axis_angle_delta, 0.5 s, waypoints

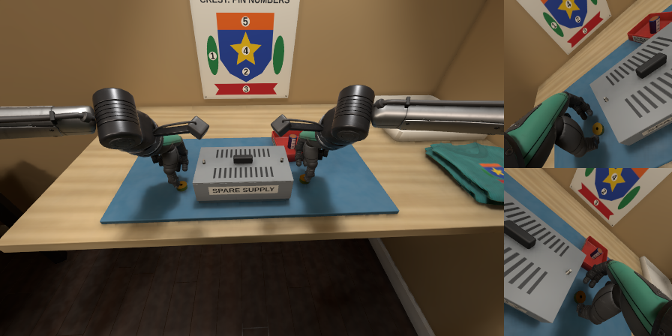R 534 -156 57, 0 -2 -100, 100 -1 0, 38, tips 15 20 124, 24 73 125, 6 73 125, -10 40 66, -21 39 59. L 523 145 61, 0 -1 -100, -100 0 0, 38, tips 15 -20 124, 23 -74 126, 6 -73 125, -10 -40 66, -22 -39 59. Base. Head -3 33. Camera 150 -5 392, 76 -4 -65, -5 -100 1

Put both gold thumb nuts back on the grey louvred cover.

right position: -0.1 -0.1 0.1; gripper: 3.8; thumb: 0.1 0.0 -0.1; index: 0.0 0.0 0.0; middle: 0.0 0.0 0.0; ring: 0.0 0.0 0.0; little: 0.0 0.0 0.0
left position: -0.1 0.0 -0.5; rotation: 0.03 -0.96 0.29 0.1; gripper: 3.8; thumb: 0.0 0.0 0.0; index: 0.0 0.0 0.0; middle: 0.0 0.0 0.0; ring: 0.0 0.0 0.0; little: 0.0 0.0 0.0
base: 0.0 0.1 0.0
